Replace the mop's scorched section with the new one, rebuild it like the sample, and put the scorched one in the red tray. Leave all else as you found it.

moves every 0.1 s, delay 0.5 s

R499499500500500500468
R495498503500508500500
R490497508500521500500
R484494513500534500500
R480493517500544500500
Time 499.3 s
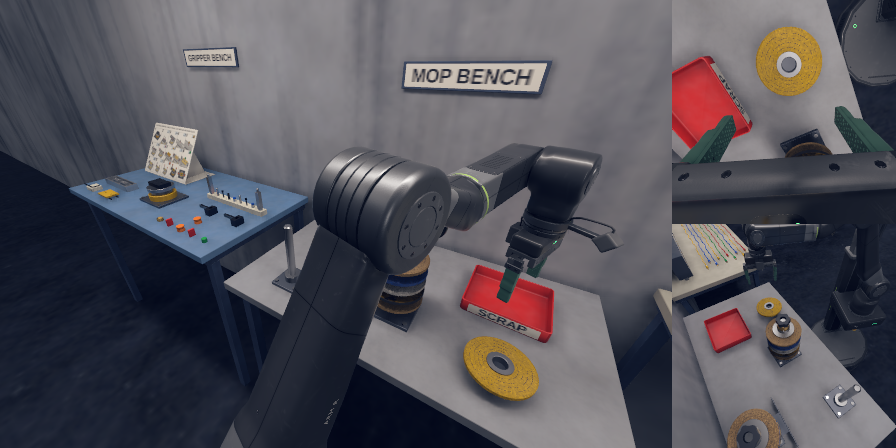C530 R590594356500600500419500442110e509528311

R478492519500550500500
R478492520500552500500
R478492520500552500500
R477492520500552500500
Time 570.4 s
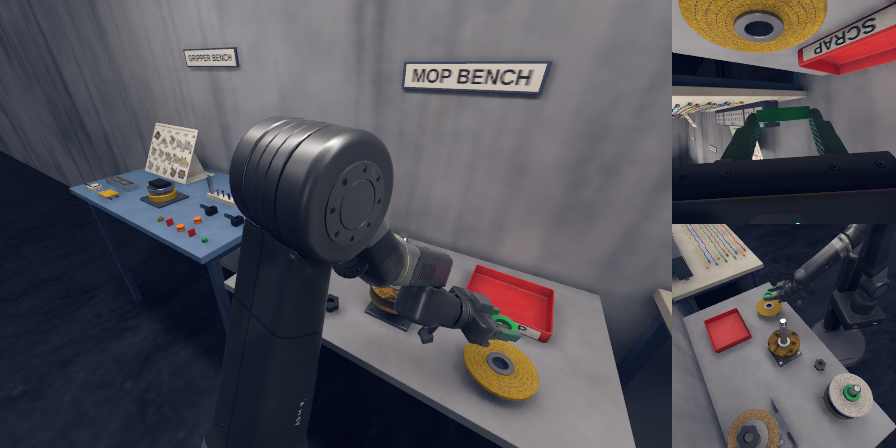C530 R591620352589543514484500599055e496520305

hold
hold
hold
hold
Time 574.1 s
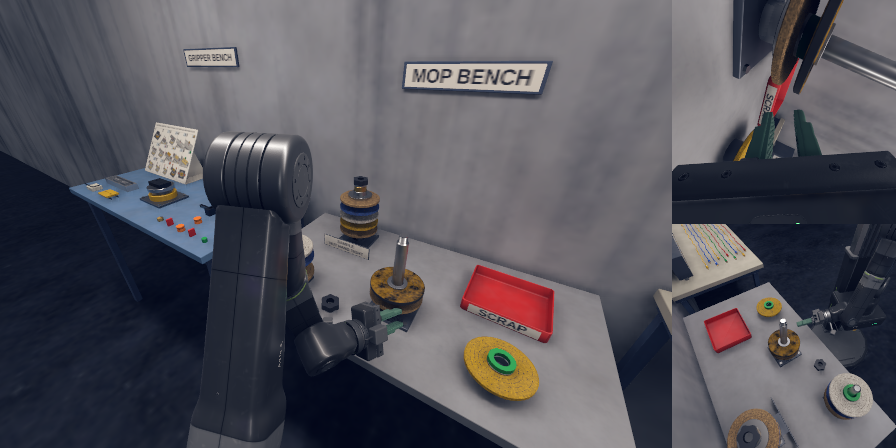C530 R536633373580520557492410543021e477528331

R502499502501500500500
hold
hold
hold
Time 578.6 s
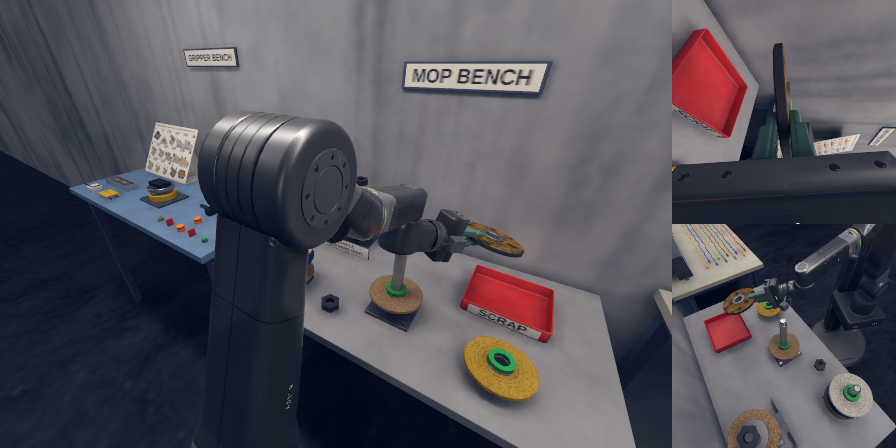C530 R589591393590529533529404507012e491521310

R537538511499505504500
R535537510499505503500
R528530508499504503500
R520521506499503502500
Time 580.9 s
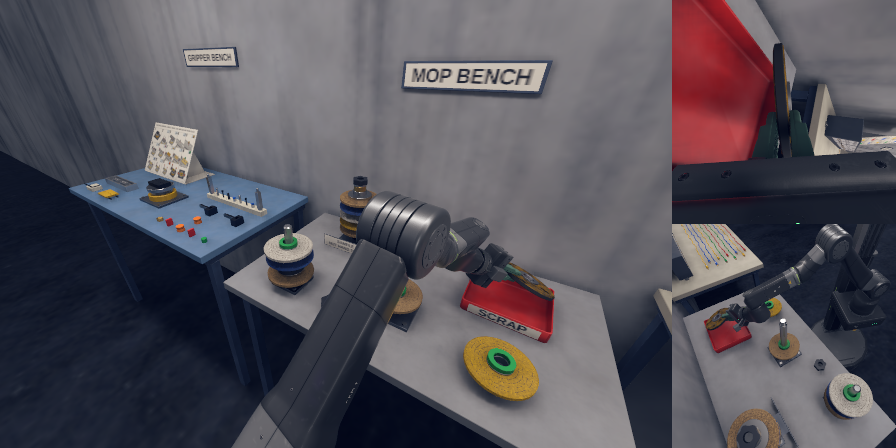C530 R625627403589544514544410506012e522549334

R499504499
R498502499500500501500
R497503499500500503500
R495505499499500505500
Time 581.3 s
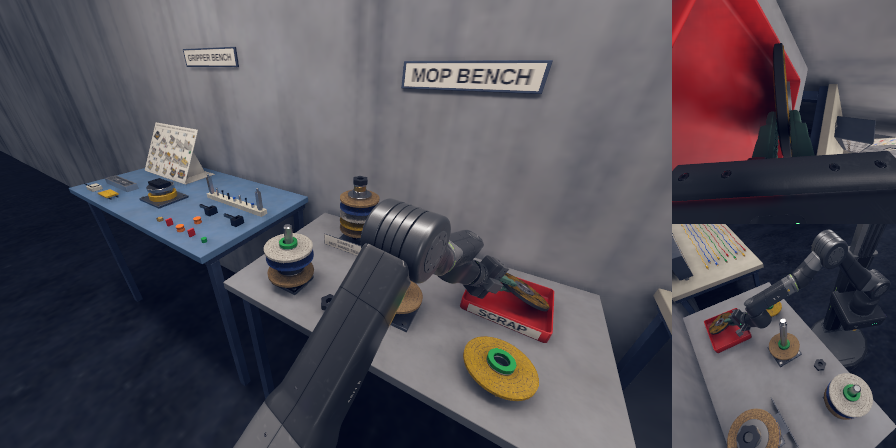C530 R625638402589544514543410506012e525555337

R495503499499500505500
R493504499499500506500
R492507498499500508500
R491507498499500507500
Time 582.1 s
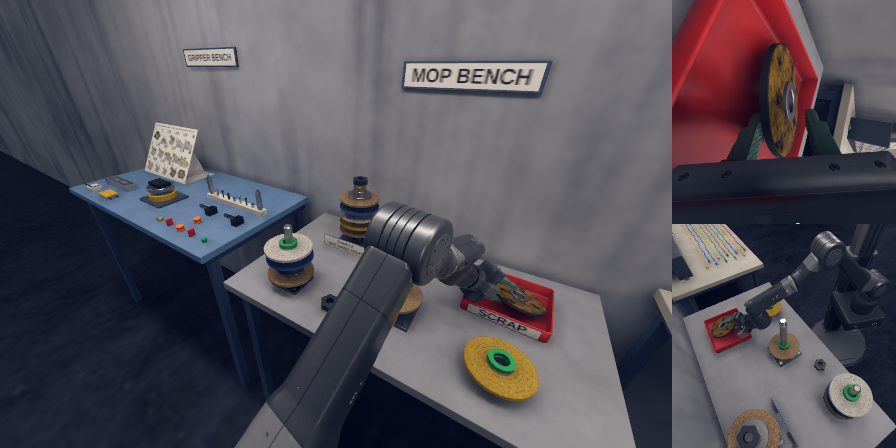C530 R623643402585551513551414508046e525555336

R493495499
hold
hold
hold
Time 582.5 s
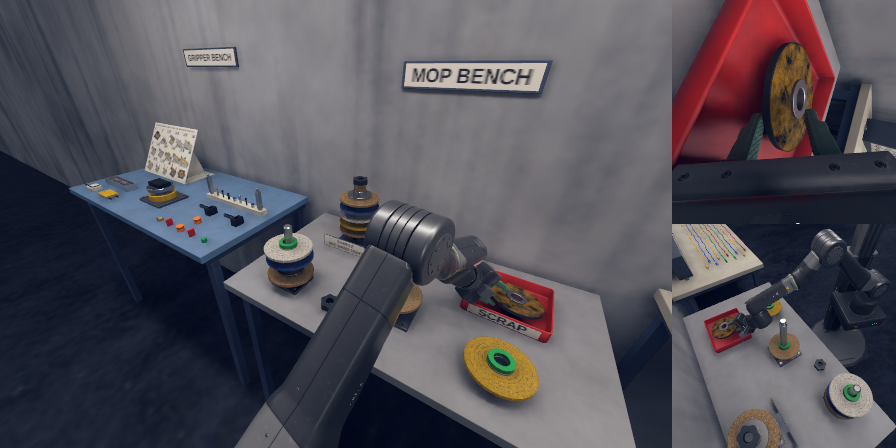C530 R617645401580559512558419508046e524552335

R490489497
R479480493500499499494
R470476483501498496500
R467479471501498494500
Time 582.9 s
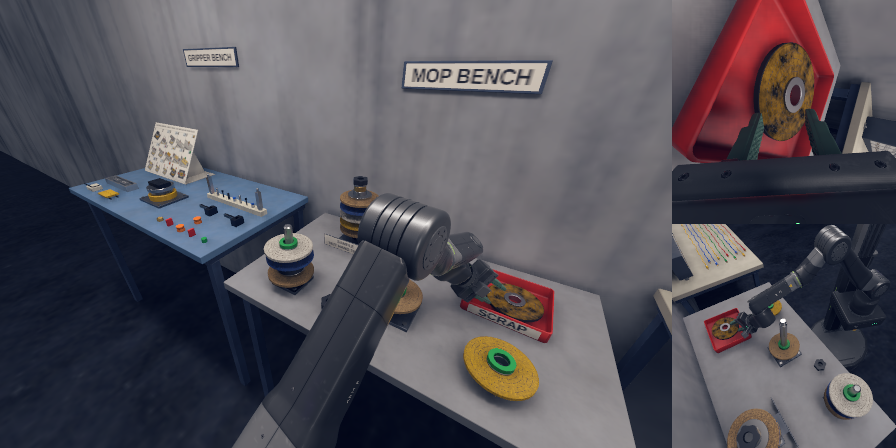C530 R615643401580559512558419508046e523550334

R468484463502497492500
R470490458502496491500
R470492455502496490500
R470492455503497490500
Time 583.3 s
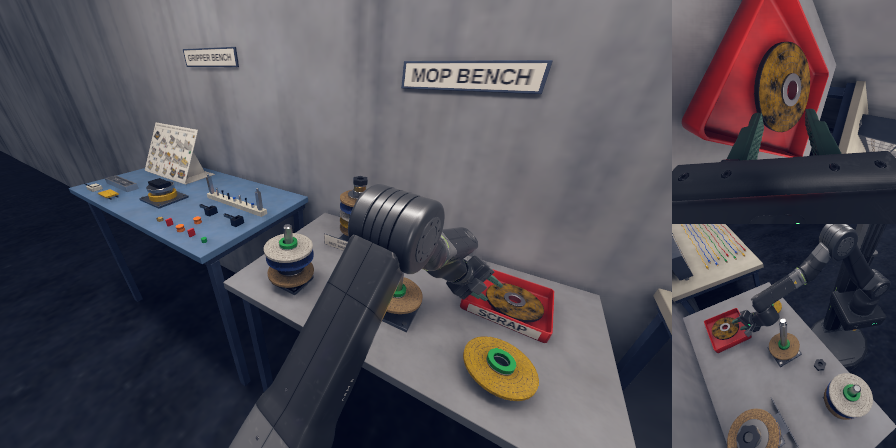C530 R607637398581557514556418509046e516543331

R470492455503497489500
R470493455502496489500
R470496456502496489500
R470500456503497490500
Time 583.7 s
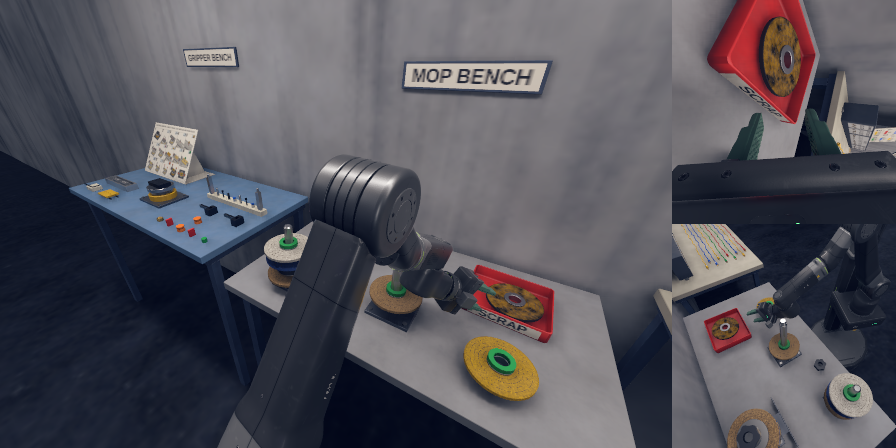C530 R594631380587545521544411509040e505531322

R471508458503497490500
R473516460502497490500
R477522465502497491500
R482524471502497492500
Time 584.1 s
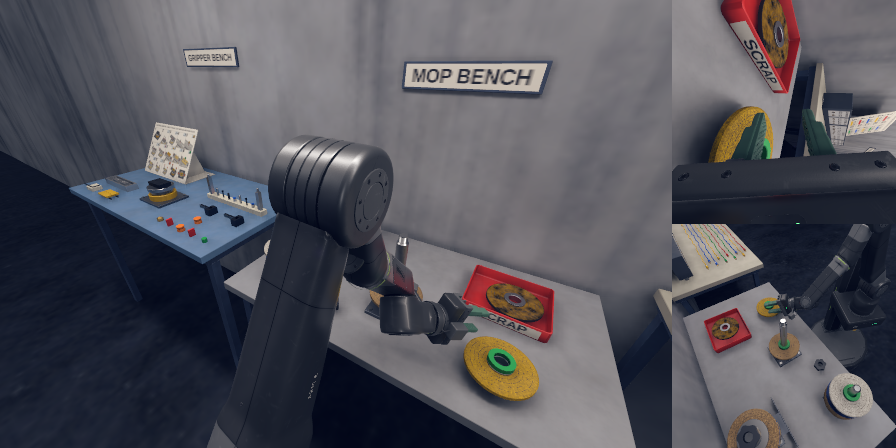C530 R583629363591533527532405508040e498526318

R495522484501498494500
R507518495
R508510499
hold
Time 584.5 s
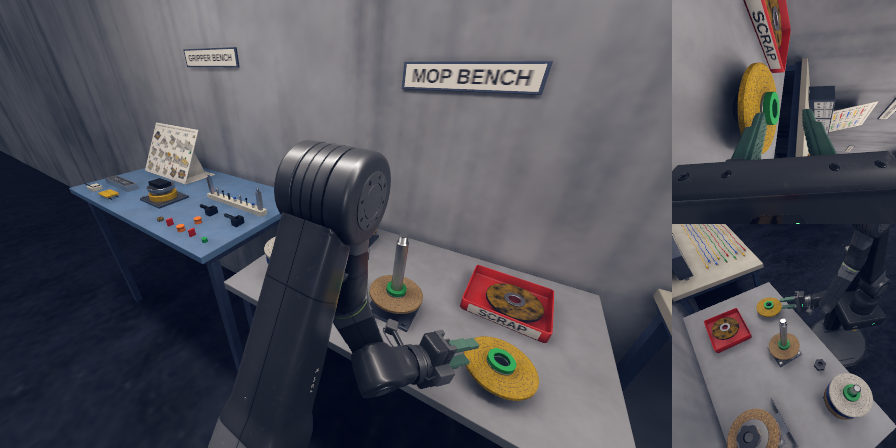C530 R571633346592519533518402506040e499529323

hold
R510501504
R520502508
R523502509
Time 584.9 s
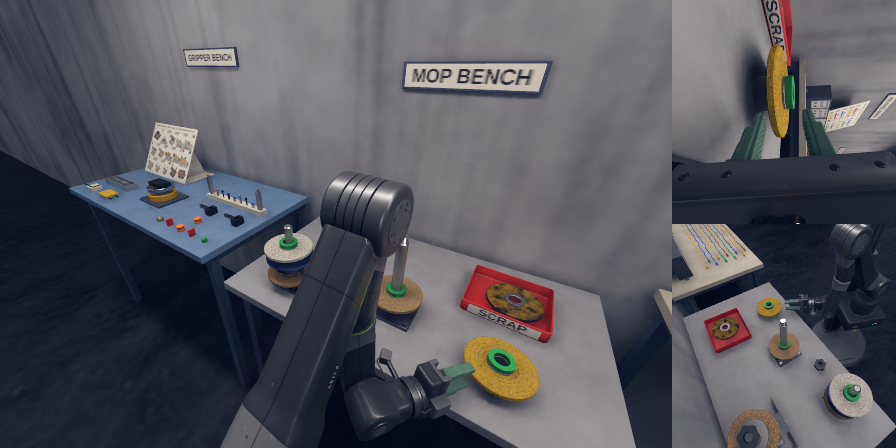C530 R570642340592513536512401505040e511543336

R519502508501500500460
R511501504
R504500502
R501499501
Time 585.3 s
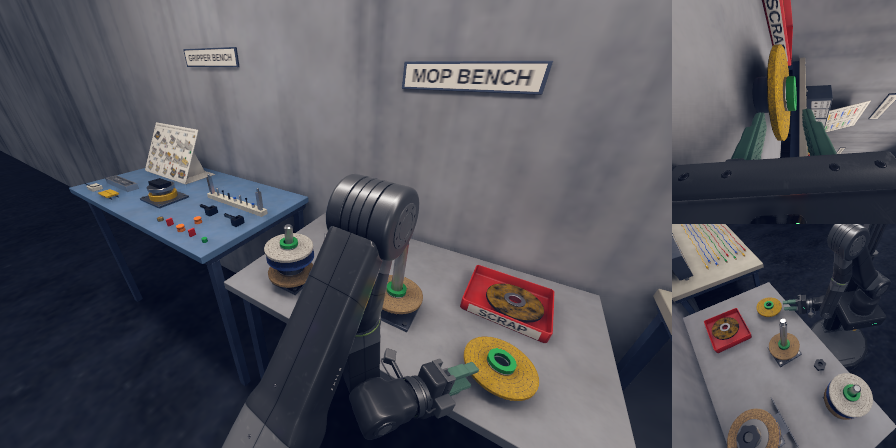C530 R573643342593512536511401505040e512543335

R500499500
hold
hold
hold
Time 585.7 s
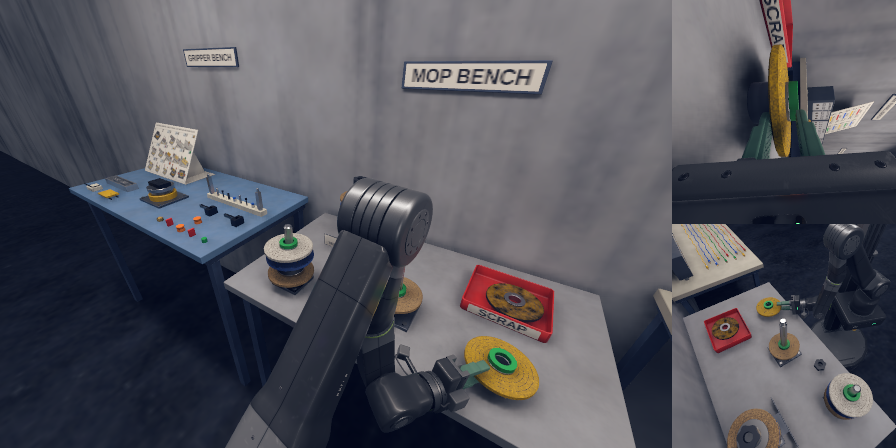C530 R580644344593512536512401504015e516544333

hold
R499491499500500498500
R498483499501500496500
R498480499503500493500
R498480500503500491500
R499473500503500493500
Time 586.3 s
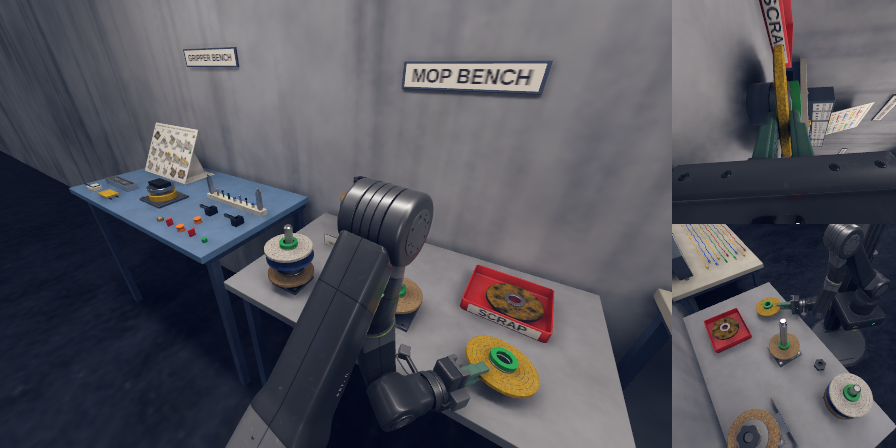C530 R581644345593512536512401504012e516544333

R499464500502500496500
R499456499
R499452500
R498450501
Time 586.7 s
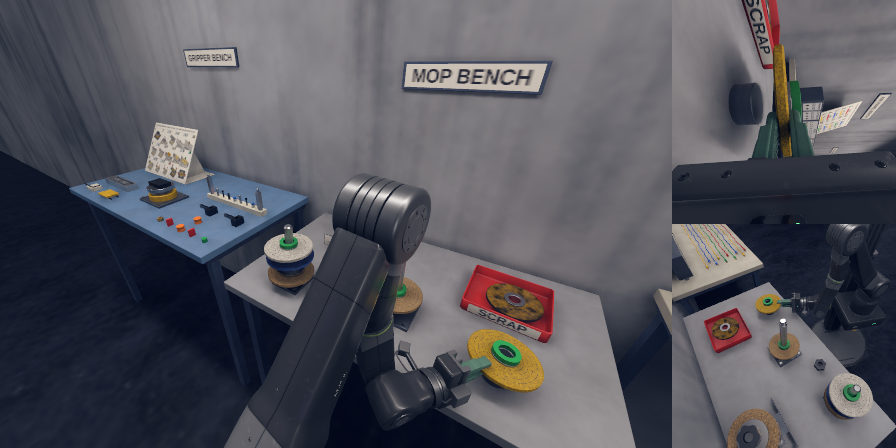C530 R580636344593504536503400501012e514542332

R496450503
R492450507501498498500
R486452513501497498500
R479458521500496499500
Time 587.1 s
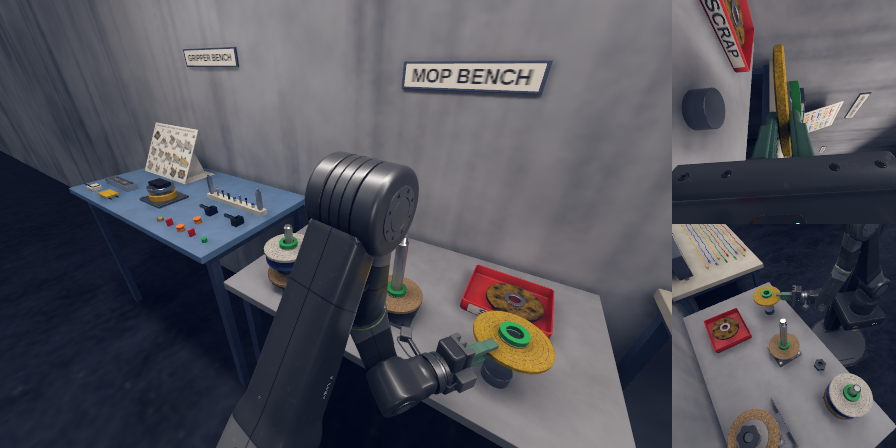C530 R580619344593500536500400500012e502528318

R473465528500495499500
R467475533500493499500
R463484538500492500500
R461492540500492500500
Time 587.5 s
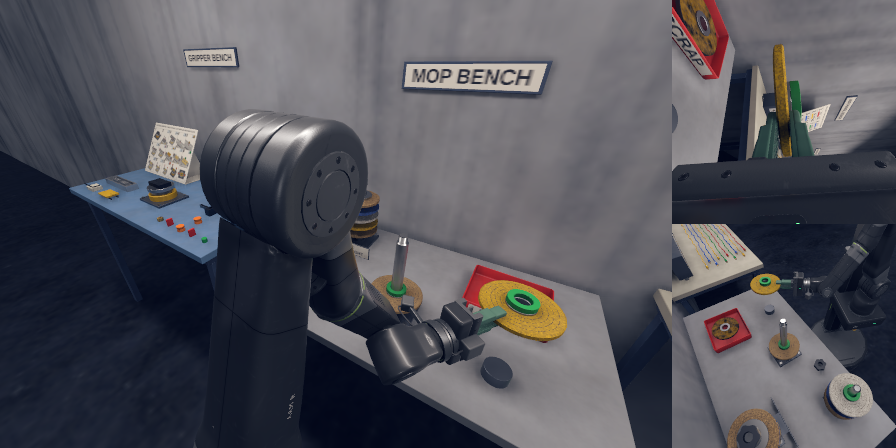C530 R577598348593499538499400499012e485516299

R461498541500492499500
R461501541500492499500
R460501540501492499500
R461501539501493499500
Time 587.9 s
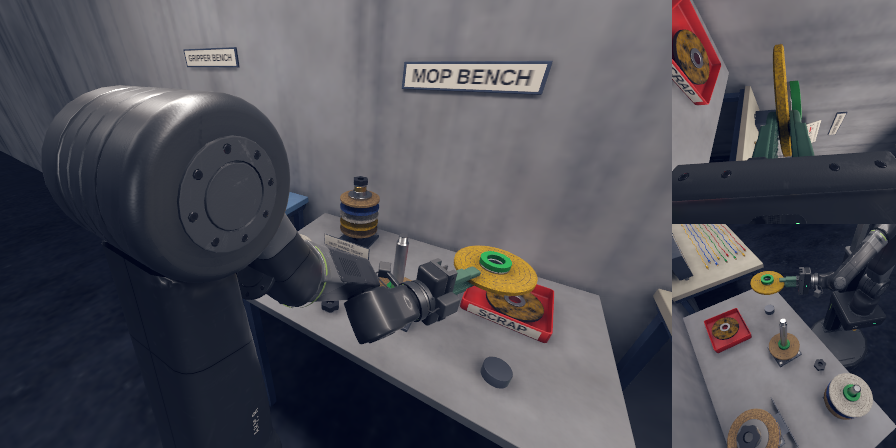C530 R564587362589500546500400500012e474513290

R463502537500493500500
R471501530500494500500
R480500520500496499500
R489500510501498499500
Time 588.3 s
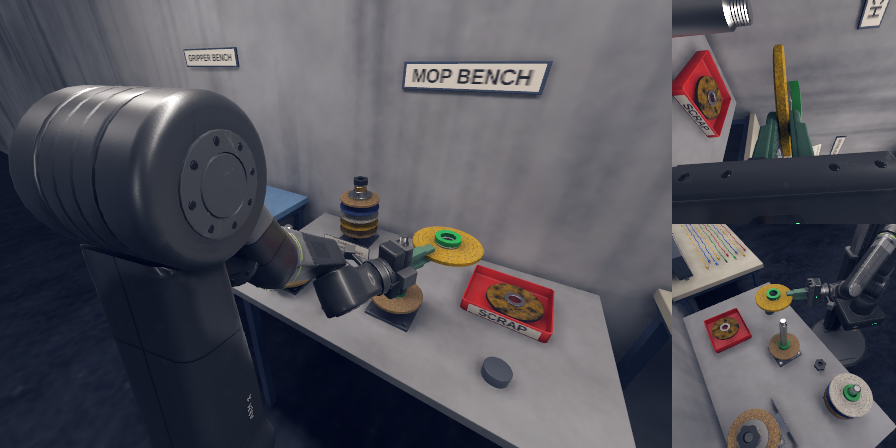C530 R547586379583499556499400500012e471513294

hold
hold
hold
hold
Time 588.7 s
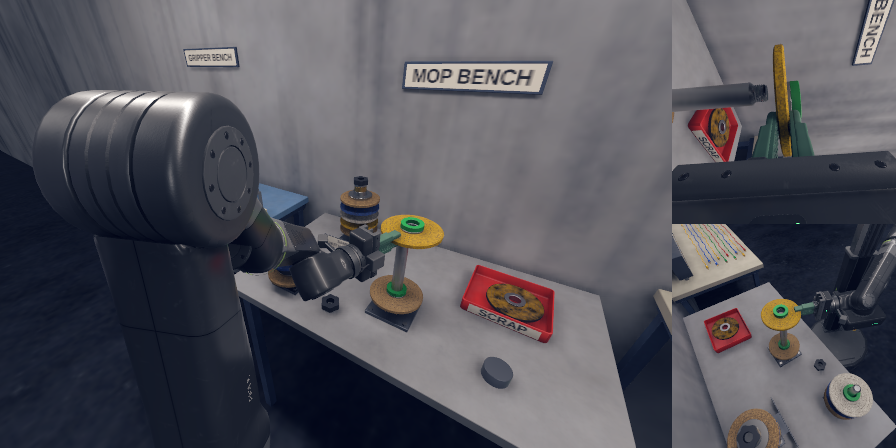C530 R534587392578500562500400500012e470514299

R500499499500500500500
hold
R500499499
hold
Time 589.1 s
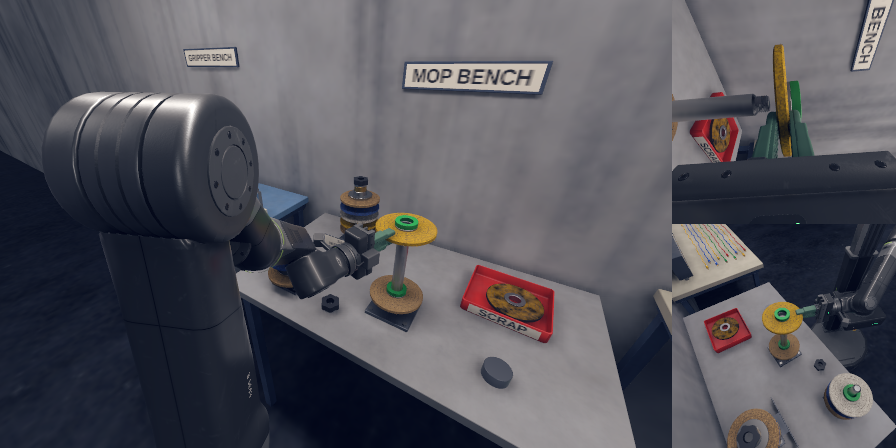C530 R533587393578499563499400499012e470515299

hold
R498505498
R497512498
R497518499
R498522499
R499529499
R500536500
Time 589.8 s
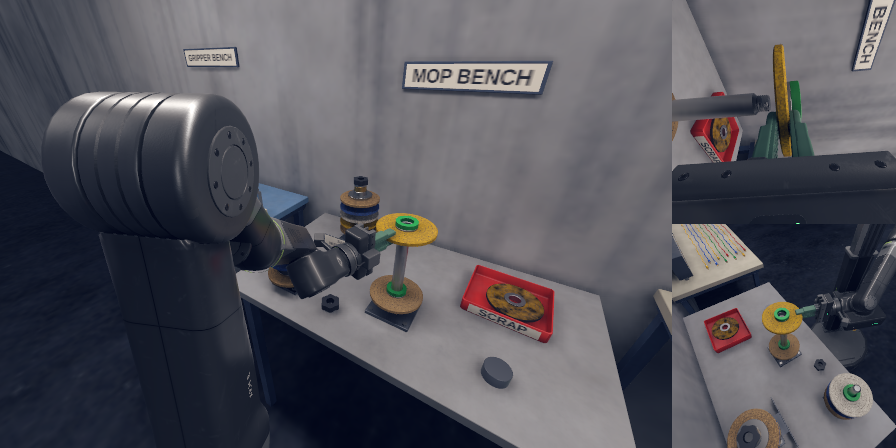C530 R533587393578500563500400500012e470515300

R500542499
R499543499
R499542499
R500541499
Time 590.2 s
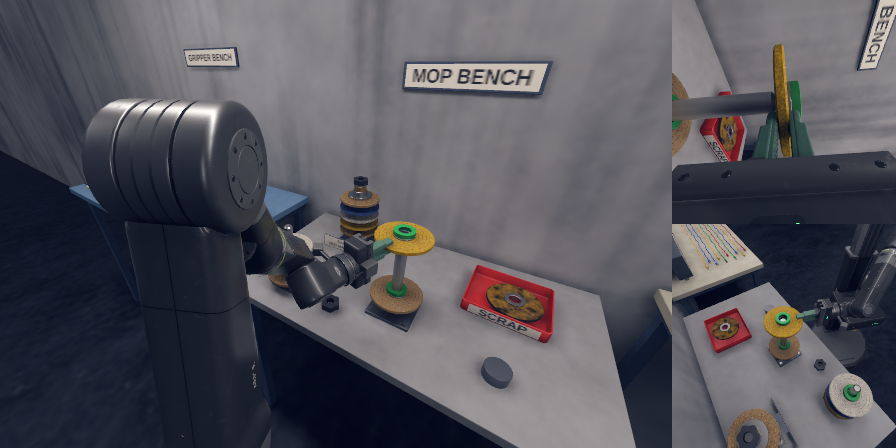C530 R533596393578499563499400499012e471518311

R500538498
R500532498
R499522499
R500512499500500500510
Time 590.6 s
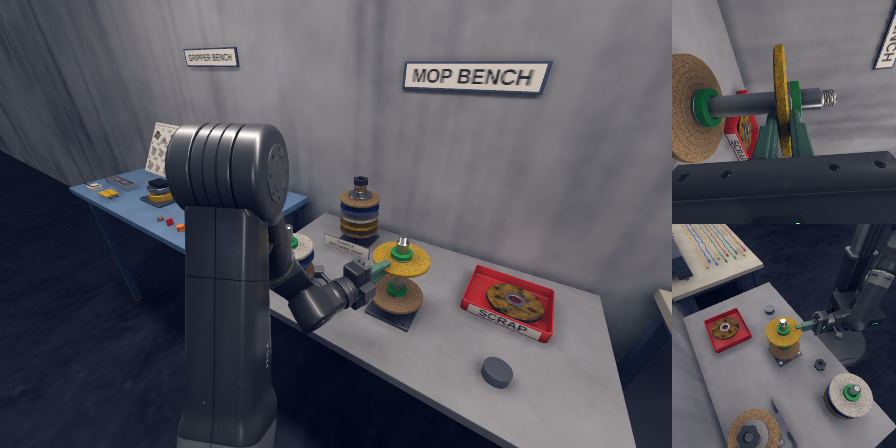C530 R533615393578500563500400500012e473528331

R500505498
R500502498
hold
hold
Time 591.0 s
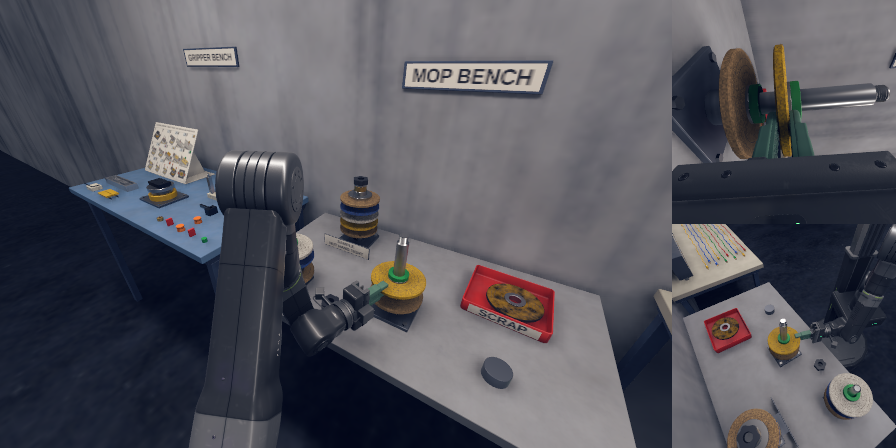C530 R533631393578500563500400500012e474539346

hold
hold
hold
R490499491
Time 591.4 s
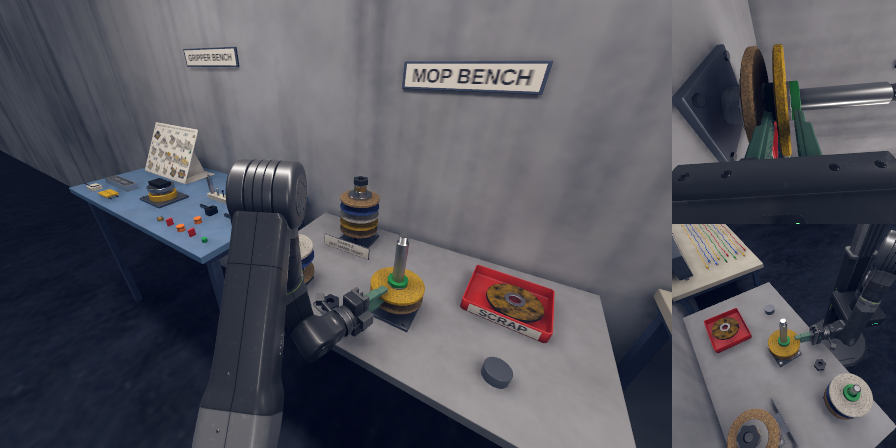C530 R533633393577500563500400500022e475541348

R478499483
R465498480
R457497483
R453495495500499500500
R452493508500498500500
R451492515
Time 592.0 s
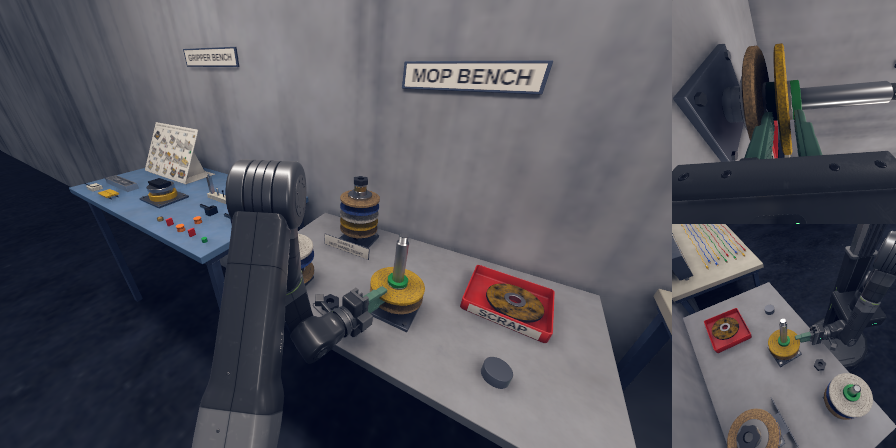C530 R531633391578500563500400500022e473540347

R451492517500498500500
R451492517
R451492516500498500500
R451492516500498500500
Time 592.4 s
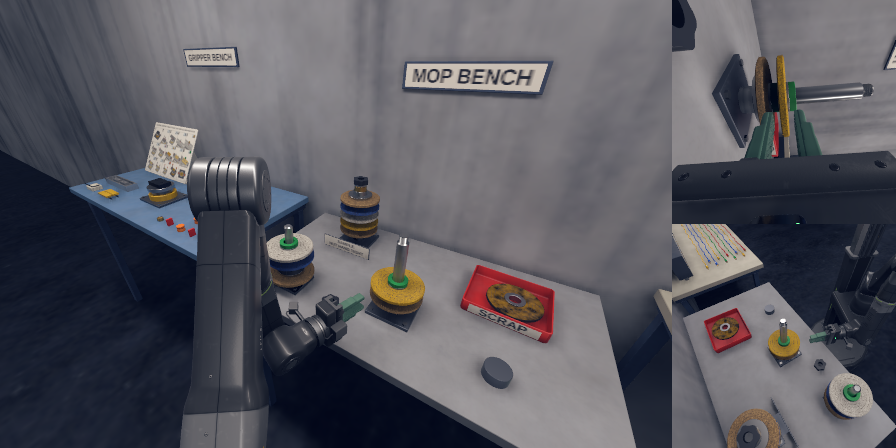C530 R514632386577500564500400500022e460539346

R452492516500498500500
R452492517500497500500
R452491517
R452492516501498500500
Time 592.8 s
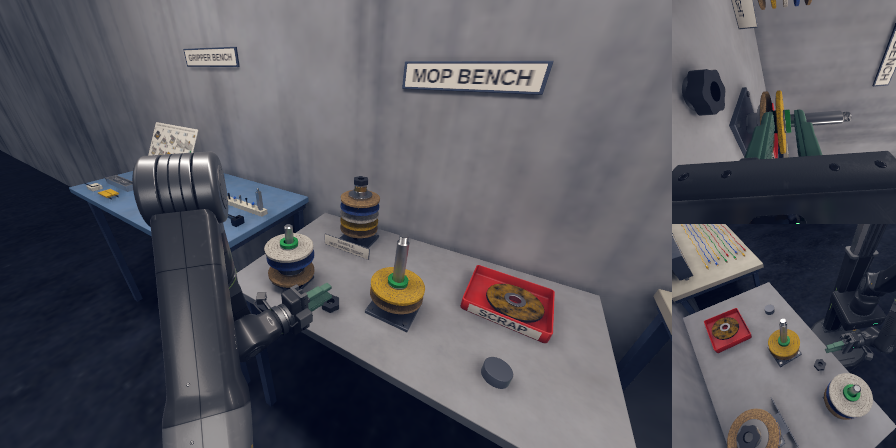C530 R490629394575500566500400500022e443536339

R452492516501498500500
R457493516500498500500
R465493515500498500500
R483495516500498500500
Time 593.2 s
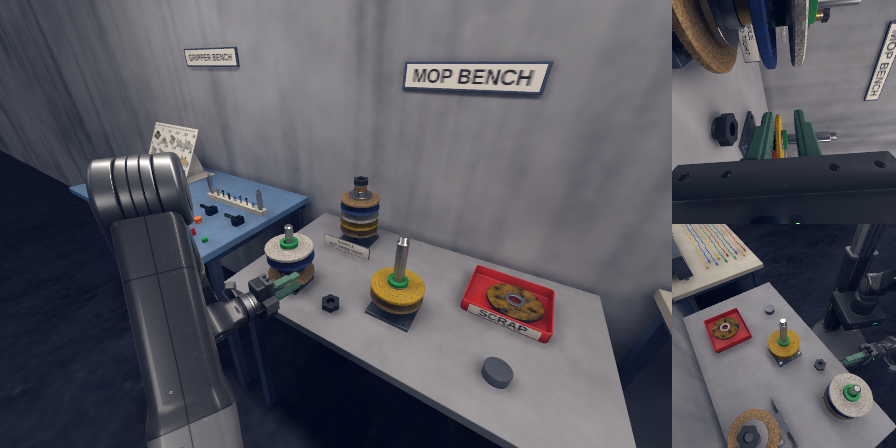C530 R471626400573500568500400500022e436535335

R498497516
R504499510
R502499503
hold
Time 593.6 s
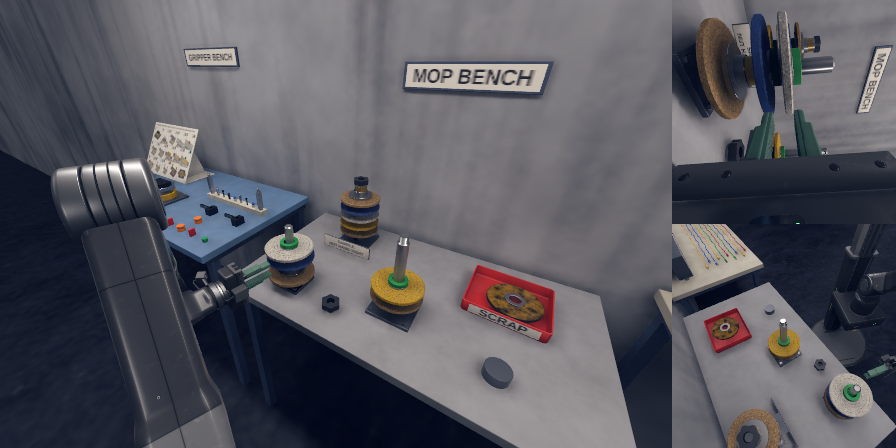C530 R451623408572500569500400500022e428537333

hold
hold
hold
R509499508
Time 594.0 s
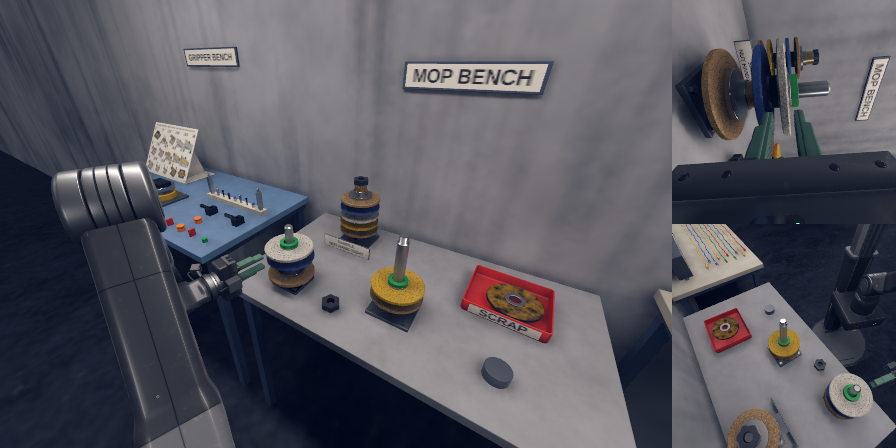C530 R447622414571500571500400500022e427538334

R517499516
R520500518
R517499514500500501478
R510498509
R505498503
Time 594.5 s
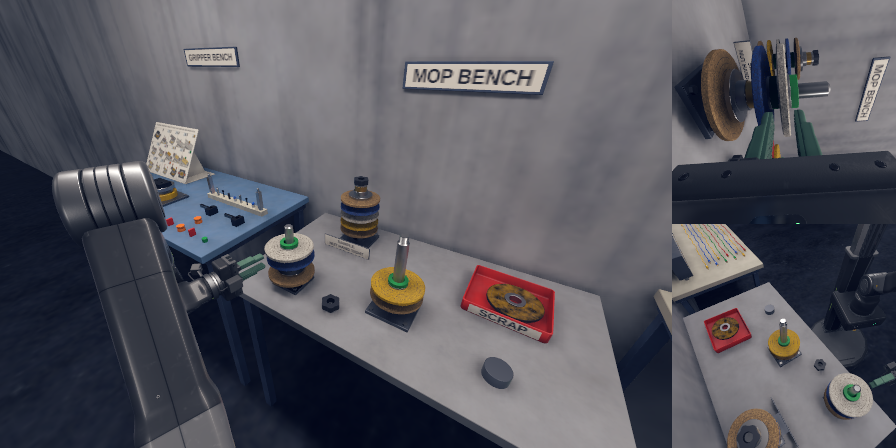C530 R448621416571499571499400500022e428538335

R501499500
hold
hold
hold
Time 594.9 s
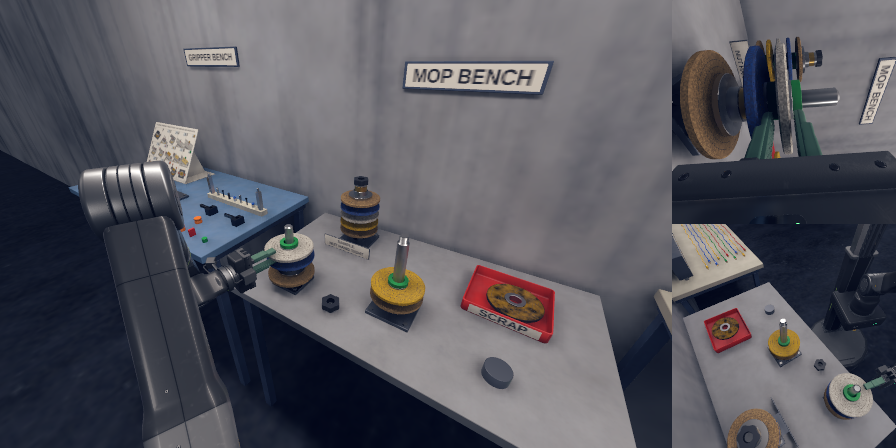C530 R455621422571500570500400500022e432539338

hold
R500488499
R499475499
R500461499
R500453499
R500449498
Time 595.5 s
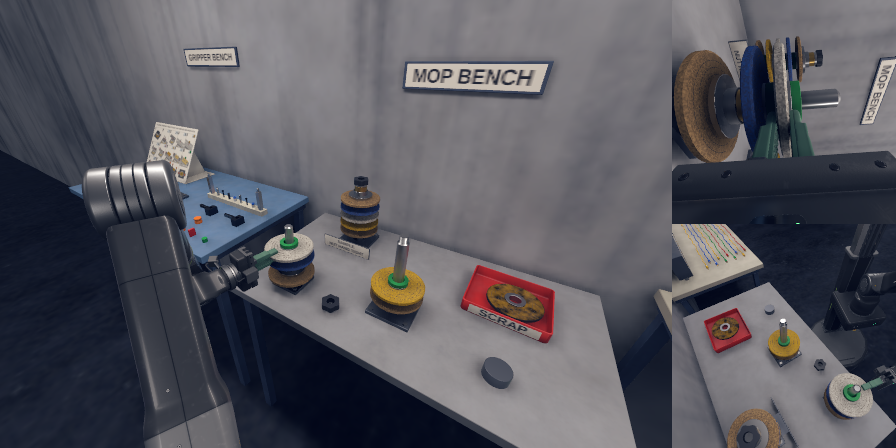C530 R455621422571500571500400500012e433539338

R503451498501500499500
R513461494
R525472490501501499500
R538483485
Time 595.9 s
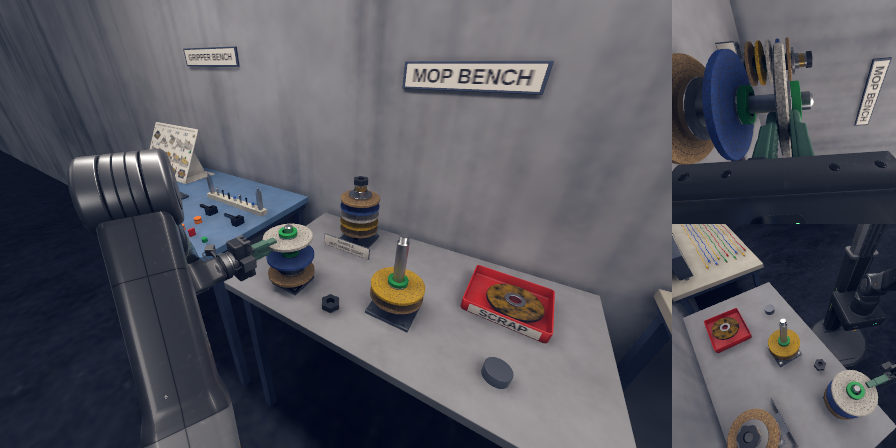C530 R455609422571501571501400501012e436533332

R548491482501502500500
R552494480501503500500
R551494480
R551494479500502499500
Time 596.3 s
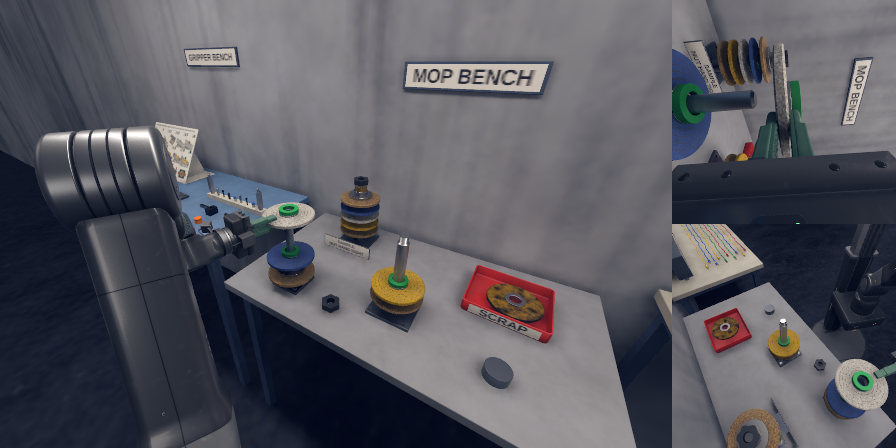C530 R461590420571500570500400500012e445523318

R552495479500503499500
R551496480
R551497480501502500500
R551499479501503500500
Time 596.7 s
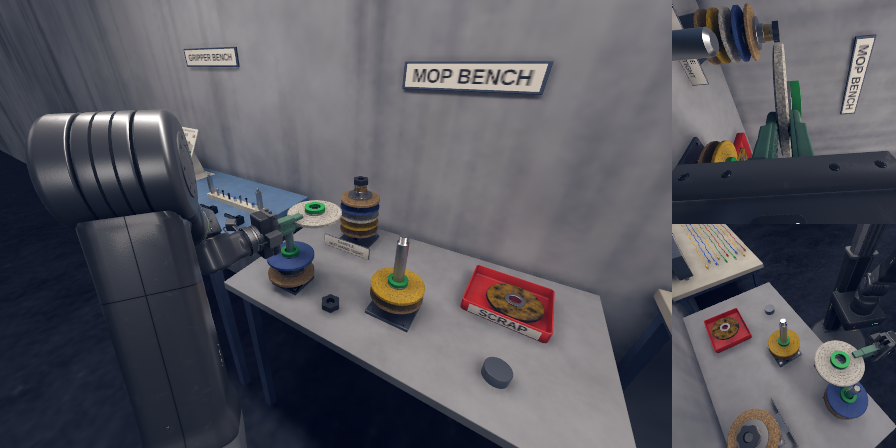C530 R482587412573500568500400500012e455518310

R551501480
R550502481500502500500
R546502481500502500500
R536501485500502499500
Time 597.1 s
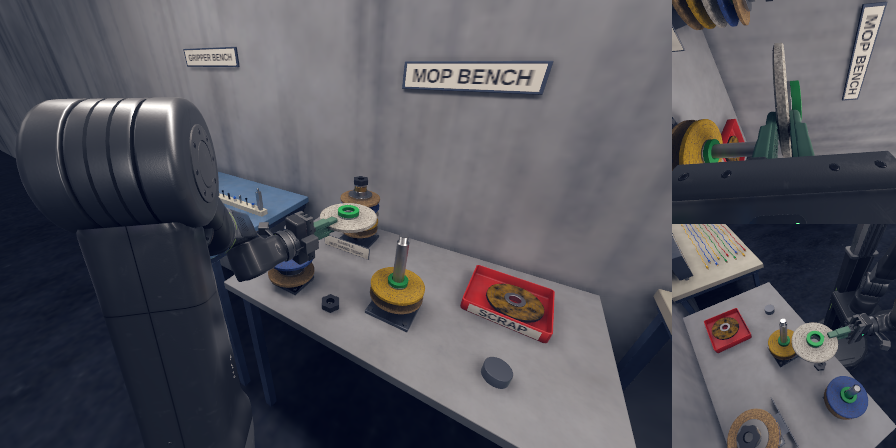C530 R505586404575500566500400500012e463515302

R525500490501502499500
R513500494
hold
R499499499500500500500
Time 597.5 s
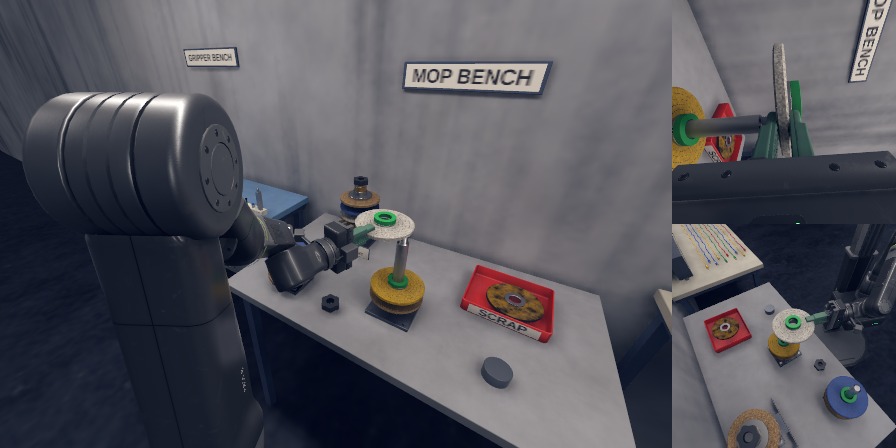C530 R527587396577500564500400500012e468514299

hold
hold
R500507500
R500515500
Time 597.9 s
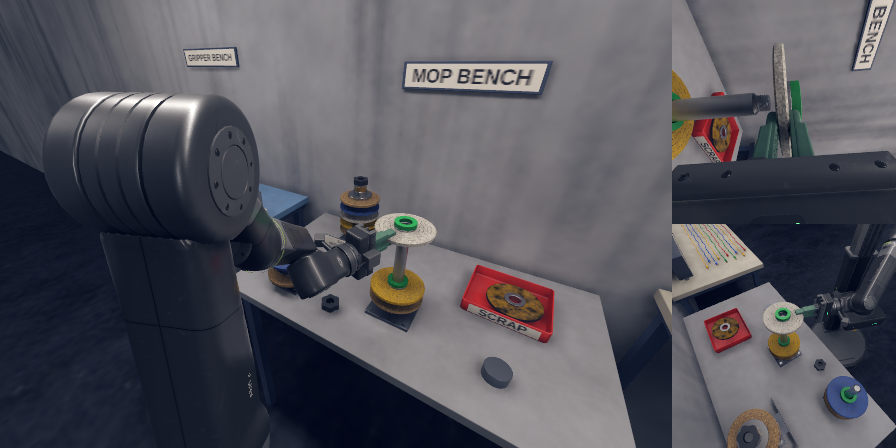C530 R534587393578500563500400500012e470515299

R500521500
R500523500
R500531500
R500541499
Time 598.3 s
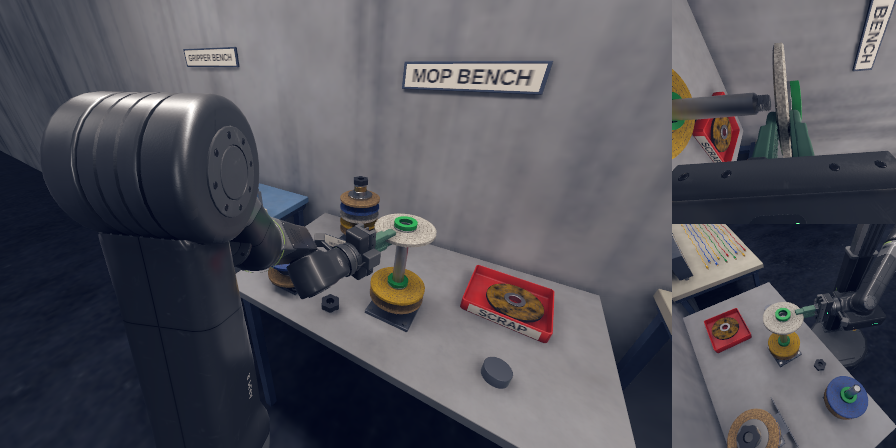C530 R534587393578500563500400500012e470514299

R501543500
R500542500
R500539500
R500533499
